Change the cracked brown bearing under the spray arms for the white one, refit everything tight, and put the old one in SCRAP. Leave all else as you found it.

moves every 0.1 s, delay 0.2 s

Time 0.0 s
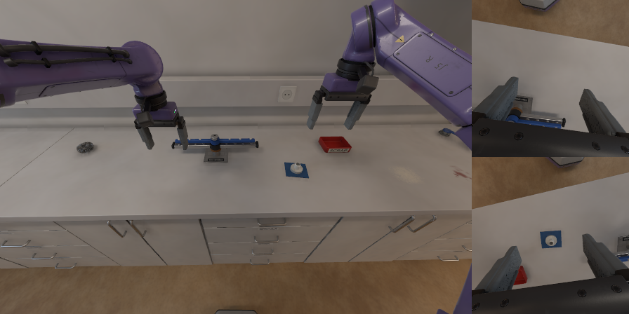C542 R564564349500600500400500502094e601543282 L449580348500600500400500502094e422516270

hold
B505500501
B516500504
B532500508
B546501512
B555501515
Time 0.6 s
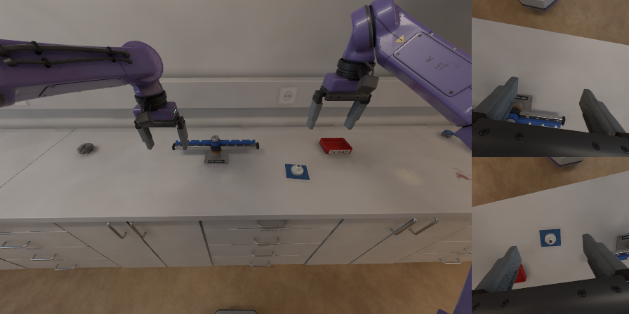C542 R564563350500600501400500502094e601543284 L449580349500600501400500502094e421516272

B558501515
B557501513
B549501512
B537500509
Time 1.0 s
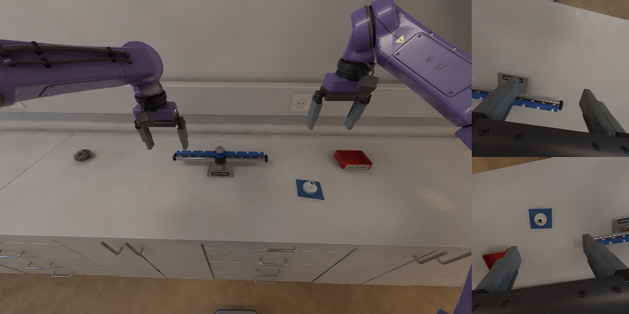C542 R564564349500600500400500502094e601543277 L449581348500600500400500502094e422516266

B521500504
hold
hold
hold
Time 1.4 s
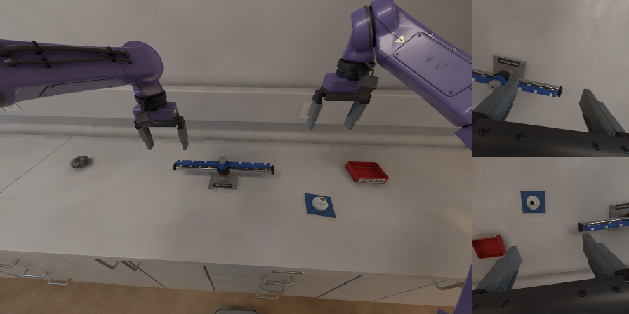C542 R564564349500600499400500502094e601542280 L449581348500600499400500502094e422516268

hold
hold
hold
hold
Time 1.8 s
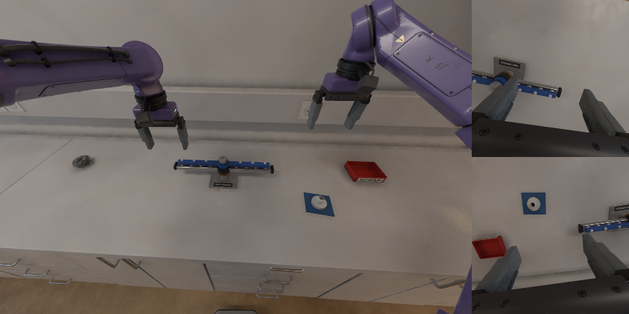C542 R564563349500600500400500502094e601543282 L449580349500600500400500502094e422516270

hold
hold
hold
hold
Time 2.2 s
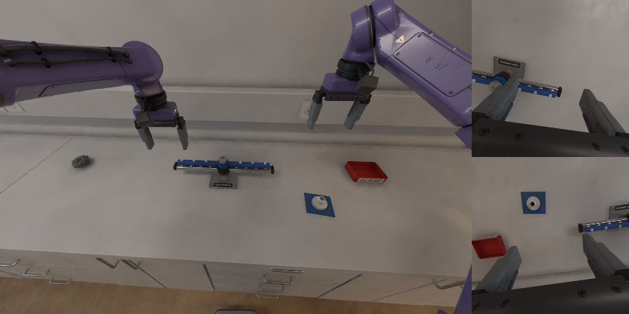C542 R564563349500600500400500502094e601543282 L449580349500600500400500502094e422516270

L505503504500511500500
L510507506500524500500
L518511510500541500500
L522516514500553500500
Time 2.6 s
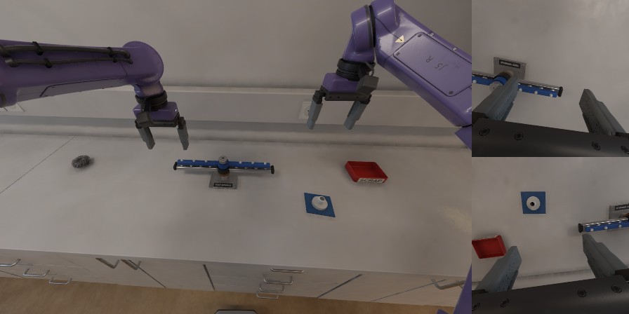C542 R564564349500600500400500502094e601543282 L450581349500600500401500511094e421516271

L527518517500562500500
L528520519500566500500e497526532
L529520519500568500500e499529532
L529519518500569500500e501530532
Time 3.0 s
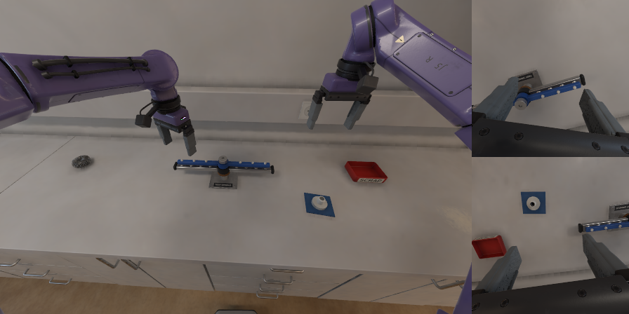C542 R564564349500600500400500502094e601543282 L456585353500600500420500560094e421521277

L529519518500569499500
L529519518500568499500
L529520518500568499500
L529520518501568500500
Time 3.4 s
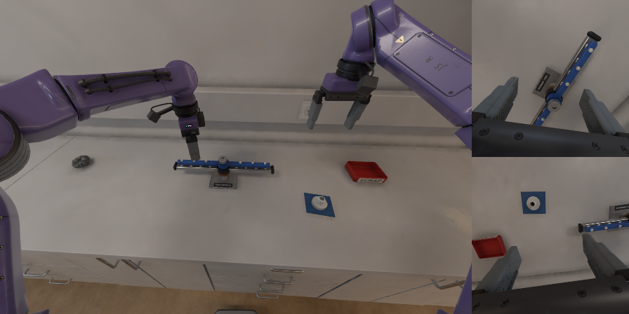C542 R564564349500600500400500502094e601543282 L467592360500600499493501600094e422532290

L530520518501569500500
L530520518501569499500e519534523
L530520518500569499500e522536521
L528519518500567499500e525535519
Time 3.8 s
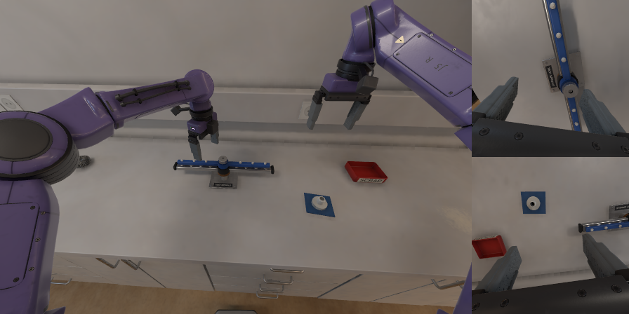C542 R564564349500600500400500502094e601543282 L475598365499600500555501583094e426539295

L525517516501560500500e525530515
L521515513501551500500
L515510509501535500500
L509506505501520500500
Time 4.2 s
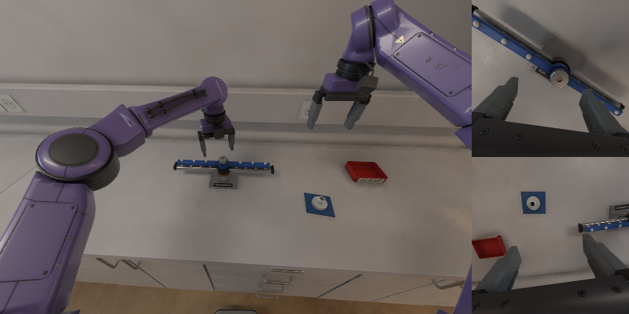C542 R564564349500600500400500502094e601543282 L485604371500600500598500520094e436552303

L504502502500509500500
hold
L500500500
hold
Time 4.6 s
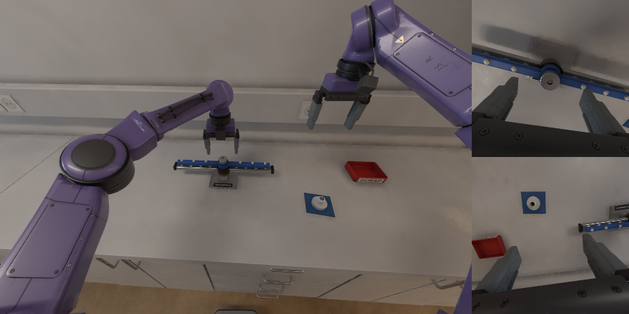C542 R564564349500600500400500502094e601543282 L487606372500600500600500502094e439555304

hold
L500502500500510500460
L499504500500522500460
L499508500500540500467
L499510500500553500500
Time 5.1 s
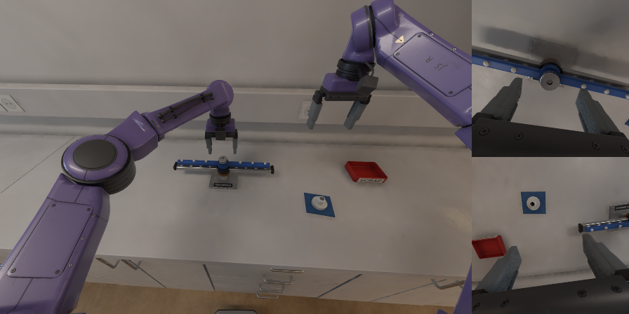C542 R564564349500600500400500502094e601543282 L487606372500600500600500494054e439555304

L500512500500563499500e492515503
L499513500500566499500e491519504
L499512500500560499500
L499510500500550500500
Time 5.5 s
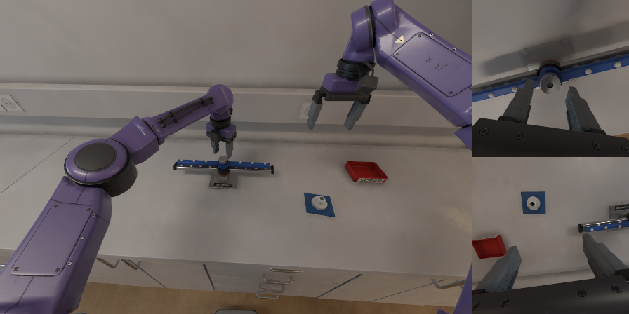C542 R564564349500600500400500502094e601543282 L487610372500600500577500436050e437560305

L500508499500542500500
L501508499500537500500e496525503
L501511499500532500500e499545505
Re500501500 L500514500500527500500e505562505
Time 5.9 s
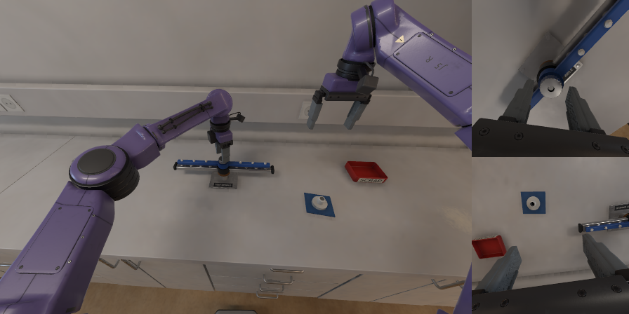C542 R564564349500600500400500502094e601543282 L487613372500600500540500408050e436563306

L497513502501517500500e507555502
L496510502501509500500
hold
hold
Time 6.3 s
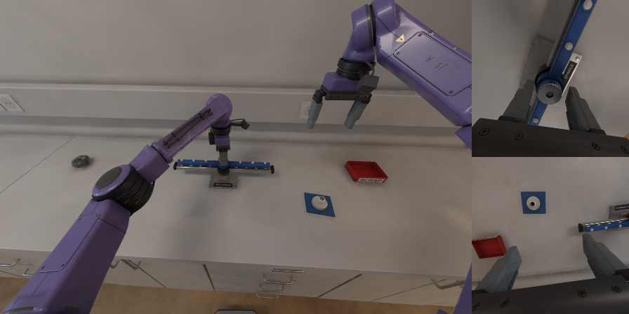C542 R564563349500600500400500502094e601543282 L487616372500600500512500401050e437578307

hold
hold
hold
L500500500500475500460
L500500500500451500460e497493500
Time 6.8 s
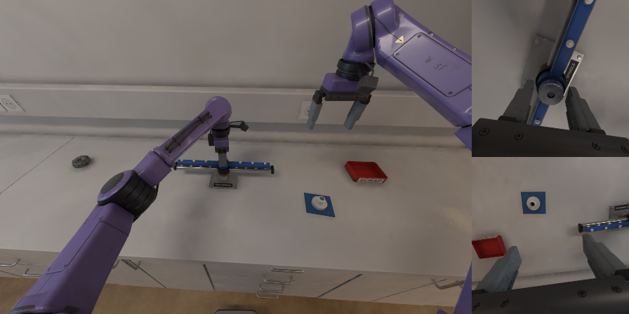C542 R564564349500600500400500502094e601543282 L486617372500600500511500401050e437582307

L500500500500430500465
L499500501500422500500e497489501
L499500501500419500500
L499500501500419500500e497489500
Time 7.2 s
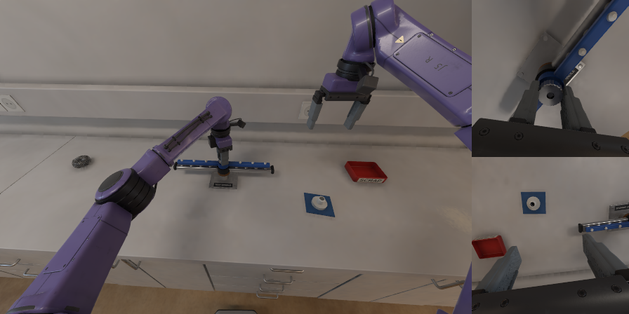C542 R564564349500600500400500502094e601543282 L487617372500600500548500412034e436580307

L499500501500419500500
L499500501500419500500e498488500
L499500501500419500500
L499500501500419500500e498488499
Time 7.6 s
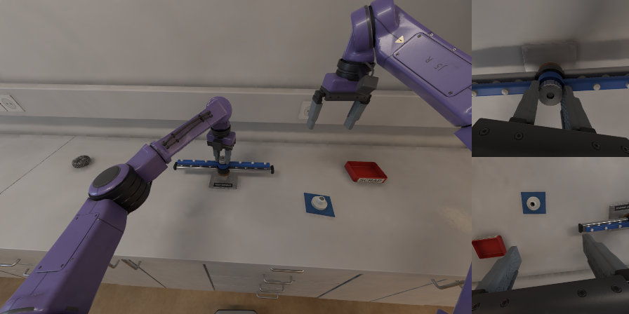C542 R564564349500600500400500502094e601543282 L487617372500600500600500491034e435576307

L499500501500419500500
L499500501500419500500e498488498
L499500501500419500500
L499500501500419500500e501487499
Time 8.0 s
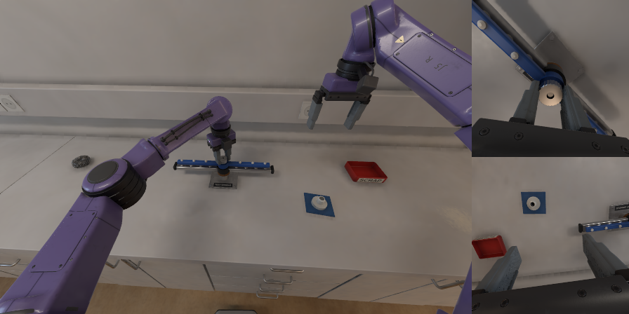C542 R564564349500600500400500502094e601543282 L487617372500600500570500572034e435571307

L499500501500419500500
L499500501500419500500e501487498
L499500501500419500500
L499500500500419500500e501487498
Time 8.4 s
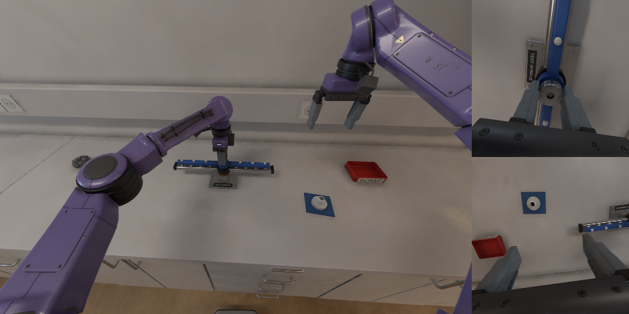C542 R564564349500600500400500502094e601543282 L487617372500600500500500600034e435568307

L499500500500419500500
L499500500500419500500e502487498
L499500500500419500500
L499500500500419500500e503487497
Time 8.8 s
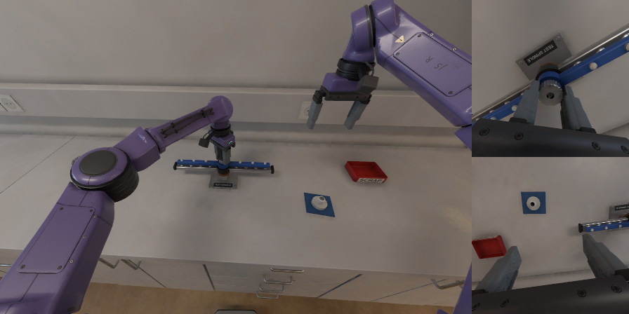C542 R564563349500600500400500502094e601543282 L487617372500600500416500554034e435562306

L499500500500419500500
L499500500500420500500e504488497
L499500500500420500500
L499500500500420500500
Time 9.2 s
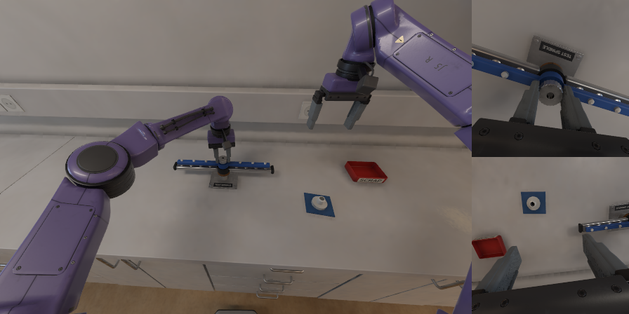C542 R564564349500600500400500502094e601543282 L487617372500600500402500479034e436559305

L499500500500419500500e508487497
L499500500500421500500
L500500500500431500500
L500500500500443500500
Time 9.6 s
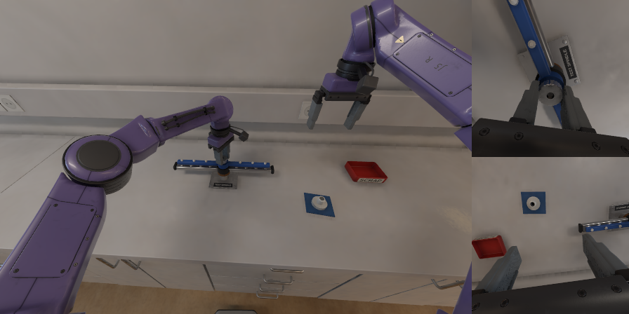C542 R564564349500600500400500502094e601543282 L486617372500600500464500407034e439554303

L500500500499453500500e517485493
L500500500499459500500e528479488
L500500500500470500500e529479488
L500500501500487500511
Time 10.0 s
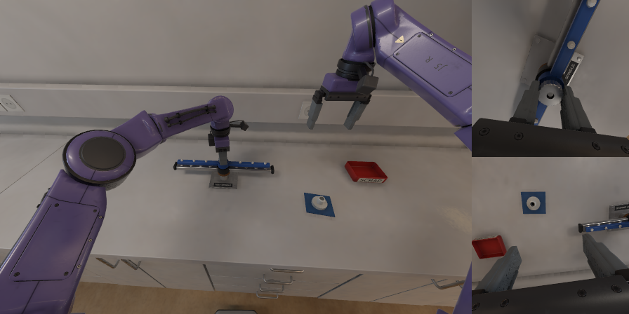C542 R564563349500600500400500502094e601543282 L487617372500600500521500402034e441551302

L499500501500518500500
L499500501500547500500
L499500500500568500500
L499499500500577500500
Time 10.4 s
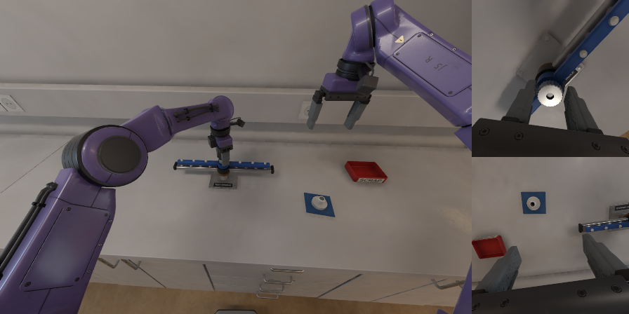C542 R564564349500600500400500502094e601543282 L487617372501600500540500408045e448546299

L500499499500580501500
L500499500500580500500
L500500500500581500500e488511506
L500500500500581500500
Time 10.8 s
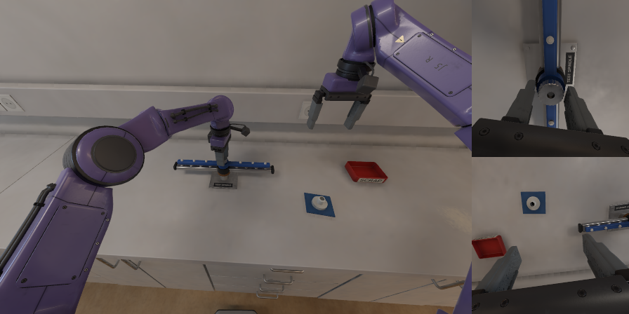C542 R564563349500600500400500502094e601543282 L487617372500600500464500407045e446548300

L499500500500581500500
L500500500500581500500
L500500500500581500500e489514505
L500500500500580500500
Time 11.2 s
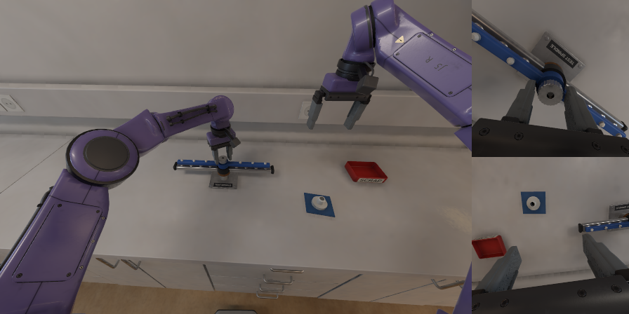C542 R564564349500600500400500502094e601543282 L487617372500600500405500469045e442551302

L499500500500580500500
L499500500500580500500
L500500500500581500500e491514503
L500500499500581500500
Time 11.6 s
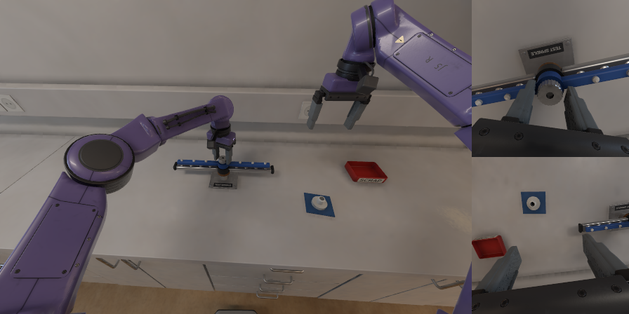C542 R564564349500600500400500502094e601543282 L486617372500600500416500554045e439555304

L500500500500581500500
L500500500500581500500e494514503
L500500500500581500500
L500500500500581500500
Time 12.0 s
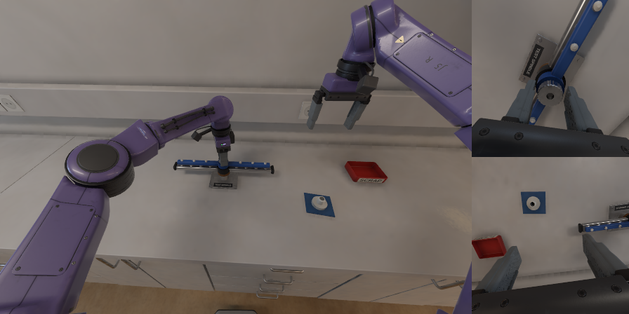C542 R564564349500600500400500502094e601543282 L487617372500600500489500599045e437559305

L500500500500581500500e496516503
L500500500500581500500
L499500500500580500500
L499500500500580500500
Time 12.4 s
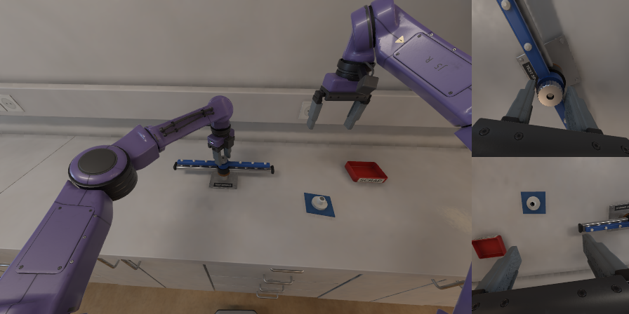C542 R564564349500600500400500502094e601543282 L487617372500600500578500562045e435565306

L500500500500580500500e499515502
L500500500500581500500
L500500500500581499500
L500500500500577500500e500514501
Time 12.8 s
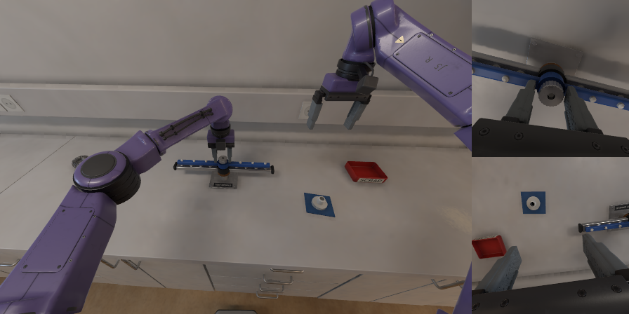C542 R564564349500600500400500502094e601543282 L487617372500600500598500479045e435569307

L500500500500562500500
L500500500500546500500
L500500500500534500500
L500500500500528500500
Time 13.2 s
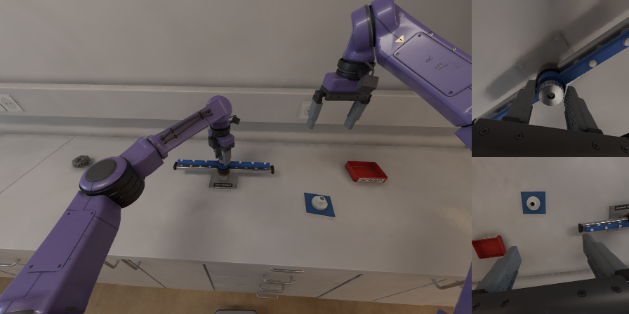C542 R564563349500600500400500502094e601543282 L487617372500600500559500419045e435572307

L501500499500526500500e501512500
Re501501500 L501499499500525500500e508528501
L500500500500519500500e509530500
L499501501500511500500
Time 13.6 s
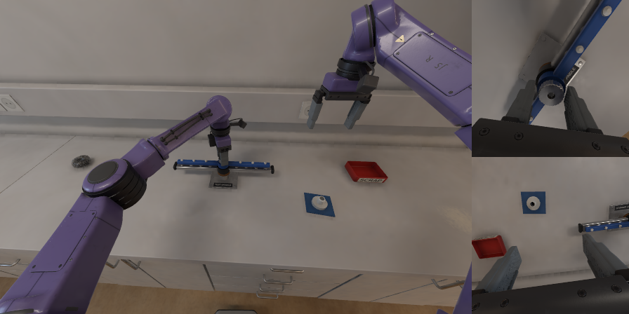C542 R564563349500600500400500502094e601543282 L486617372500600500527500404045e435574307

L498501501
hold
hold
hold
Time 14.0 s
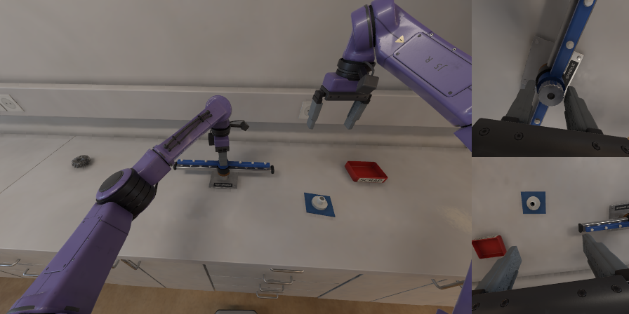C542 R564563349500600500400500502094e601543282 L487617372500600500511500401045e437581307

L500500500500475500460e500499500
L500500500500451500460
L500500500500431500464
L499500500500423500500e494489500
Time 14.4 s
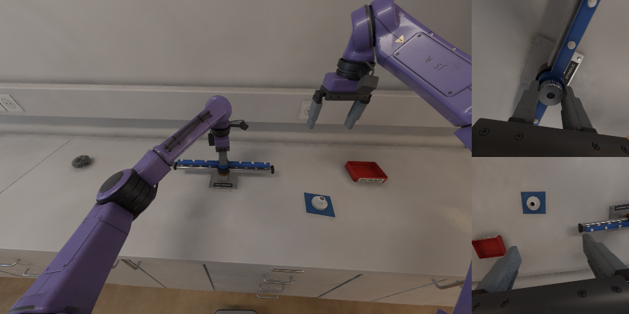C542 R564563349500600500400500502094e601543282 L487617372500600500530500405035e437581307

L499500500500420500500
L499500500500419500500e497489501
L499500500500419500500
L499500500500420500500e499489501
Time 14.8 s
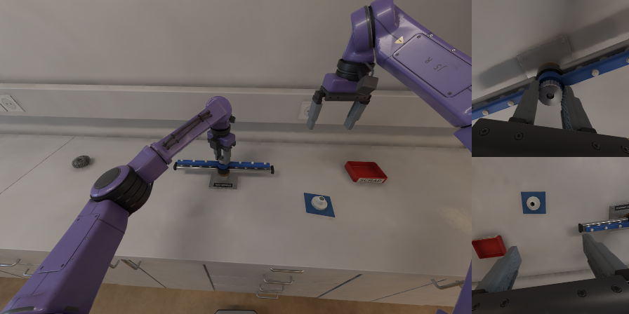C542 R564564349500600500400500502094e601543282 L487617372500600500592500460035e435577307

L499500500500420500500
L499500500500420500500e499488500
L499500500500419500500
L499500500500419500500e499488499
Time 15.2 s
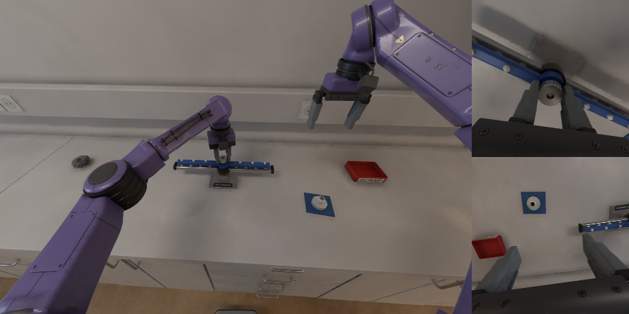C542 R564563349500600500400500502094e601543282 L487617372500600500589500545035e434573307

L499500500500419500500
L499500500500419500500
L499500500500420500500e500488498
L499500500500420500500
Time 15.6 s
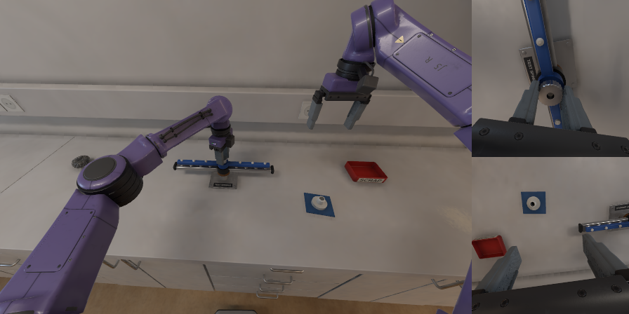C542 R564564349500600500400500502094e601543282 L487617372500600500532500595035e434570307

L499500500500420500500
L499500500500419500500e502488498
L499500499500419500500
L499500499500419500500
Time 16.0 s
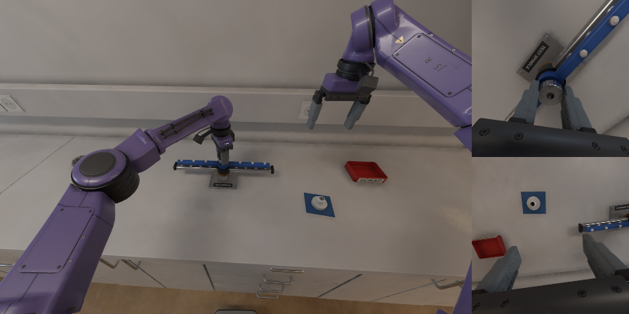C542 R564564349500600500400500502094e601543282 L487617372500600500438500579035e435564306

L499500499500420500500e503486497
L499500499500420500500
L499500499500420500500
L499500499500419500500e505487497
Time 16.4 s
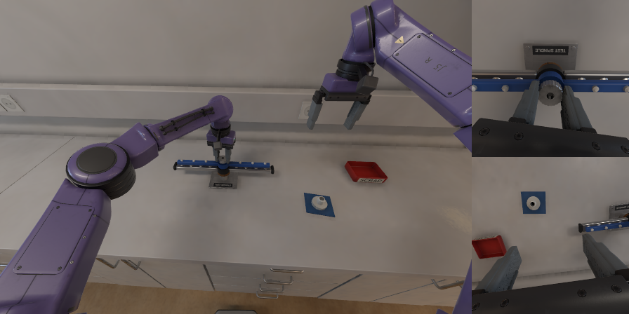C542 R564564349500600500400500502094e601543282 L487617372500600500401500513035e435561305

L499500499500419500500
L499500499500419500500
L499500499500420500500e507487496
L499500499500422500500
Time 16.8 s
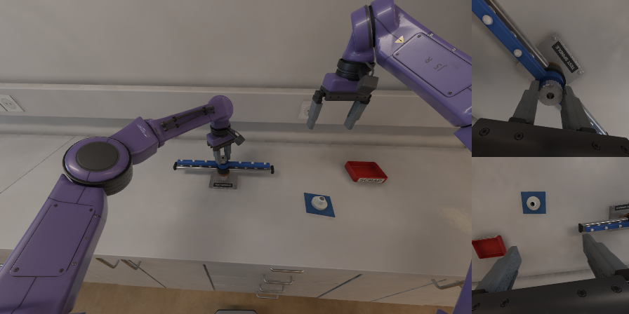C542 R564564349500600500400500502094e601543282 L486617372500600500427500431035e437557304

L499500499500432500500
L499500499500443500500
L500500499500452500500e516484493
L500501498500459500500e526477488
